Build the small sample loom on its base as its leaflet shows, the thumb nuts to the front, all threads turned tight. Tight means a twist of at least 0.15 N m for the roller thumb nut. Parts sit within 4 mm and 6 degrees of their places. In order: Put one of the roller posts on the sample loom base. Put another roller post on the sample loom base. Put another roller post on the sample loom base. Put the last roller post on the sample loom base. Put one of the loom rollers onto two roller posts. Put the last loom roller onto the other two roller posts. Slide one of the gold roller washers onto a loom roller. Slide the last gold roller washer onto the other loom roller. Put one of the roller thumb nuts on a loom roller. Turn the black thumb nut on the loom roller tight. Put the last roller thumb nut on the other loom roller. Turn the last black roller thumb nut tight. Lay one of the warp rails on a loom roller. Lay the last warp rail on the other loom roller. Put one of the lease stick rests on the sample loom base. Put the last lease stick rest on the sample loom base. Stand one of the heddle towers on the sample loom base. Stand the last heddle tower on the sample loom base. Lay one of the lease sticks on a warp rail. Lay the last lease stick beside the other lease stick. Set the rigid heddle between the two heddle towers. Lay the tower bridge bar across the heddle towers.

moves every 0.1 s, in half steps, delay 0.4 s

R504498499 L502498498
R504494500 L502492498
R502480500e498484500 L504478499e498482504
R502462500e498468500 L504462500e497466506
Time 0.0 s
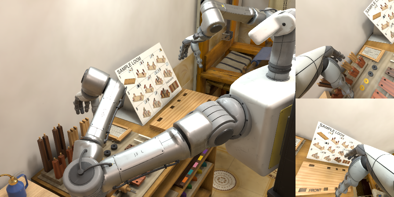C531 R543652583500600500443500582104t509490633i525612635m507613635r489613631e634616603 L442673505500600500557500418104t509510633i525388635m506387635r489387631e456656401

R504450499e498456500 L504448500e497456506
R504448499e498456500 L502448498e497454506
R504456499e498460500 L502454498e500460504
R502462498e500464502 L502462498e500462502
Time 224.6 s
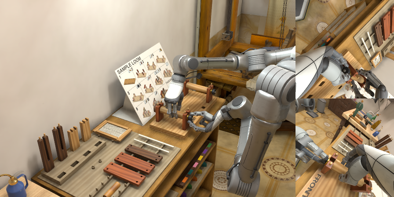C531 R527709564505600507448509415026t514526634i526568635m507568635r489546560e622658591 L544710554415500553519407531019t516467633i525433635m505431635r489453560e579716463

Rt495523493 Lt500471488
Rt495523493 L502500500487502508500t500471488
Rt495523493 L502500500467504522500t500471488e492498517
Rt495523493 L502500500463502524500t500471488e502500518
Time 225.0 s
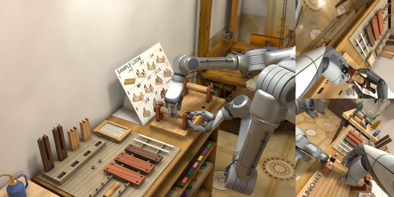C531 R527709564505600507448508415026t514526634i526568635m507568634r489546560e622658591 L544710554415501552521409536019t516467633i524433635m505431635r489453560e579716464

Rt495523493 L502500500478502513500t499471488i499512496m501516493
Rt495523494m499491497 Lt499471489i499509497
Rt495523494 Lt499471489
Rt495523494 Lt499471488
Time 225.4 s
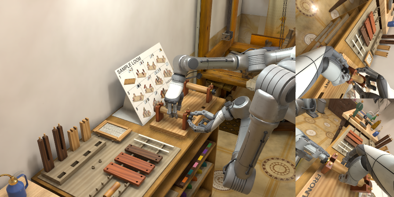C531 R527709564505600507448508415026t514525634i526568635m507568634r489546560e622658591 L544709554415501553531419550018t516467633i525435634m505430635r489453560e578716466

Rt497512498i499496499m500496499 Lt499485496i499504499m500509497
Rt500501500i500501500m501500500 Lt500499500i500501500m500501500
R502498500502500498500t500500499m500501500 Lt500501500i500499500m500499500
Rt500500499i500501500m500501500
Rt500500499i500501500m500501500 Lt500500499i500498500m500499500
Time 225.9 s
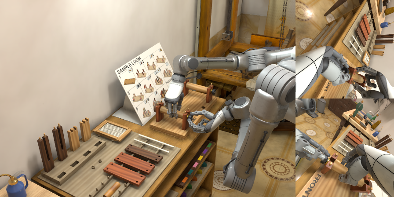C531 R527709564505600507448508415027t514525634i526568635m507568634r489546560e622658591 L544709554416501554533421552018t516467633i525436634m506430635r489453560e578716466

Rt500499500i500501500m500501500 Li500498500m500499500
Rt499496500i500505500m500506500 L514502498t500503499i500494500m500495499
Rt499494500i500510500m500510500r500498505 L530502486t499508500i500490501m501492500r500502505
R504484499t499497500r500497507 L539500479506500497500t498513500i500485501m501489500
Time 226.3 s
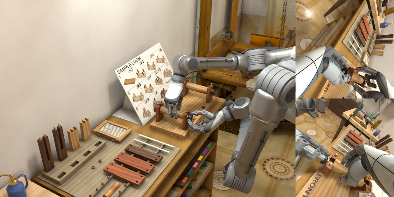C531 R527709564506600507448509415030t514523634i526570636m507570635r489546560e621658591 L544709553416501554533422553023t515470634i525435634m506428635r489453560e578716466

R504460499t500501500i499506500r500497507 L533500476517500490500t498513501i500485501m501489501r500501506
R502436498r500499506 L521502476528500483500t499508500r500501506
R502418498r500500505 L508502483537500476500t499503501m500497500r500501505
R509410505t500501500 L500502486541498475500r500502504
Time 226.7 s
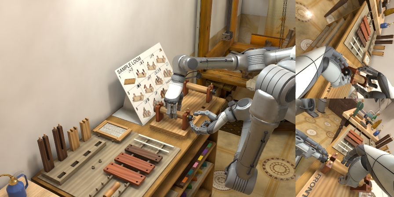C531 R527708564506600508448510415044t513518634i526578636m507579635r489544564e621657591 L549710551416501554532421552039t514477633i525424635m506420635r489455564e581716464

R520404517500502502500 L498502488542500473500r500501502
R539420539498506502500 L496502485542500473500
R561450560498510500500 L498502486544500473500
R575476576498512500500 L498504488544500473500
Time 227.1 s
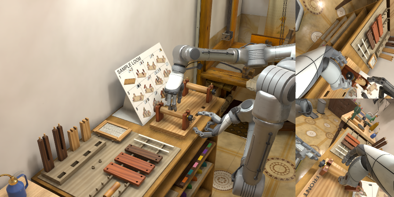C531 R528692564506600508448510415043t514521634i525580636m507580635r489543571e621651595 L551711547415501553518406530055t513485634i525414635m507413636r489456570e585716455

R581488581498514502500 L498502488543500475500
R581490581498514502500 L496502485543500475500
R581490581498512500500 L496504483543502475500
R581490581498512500500 L496504483544502473500
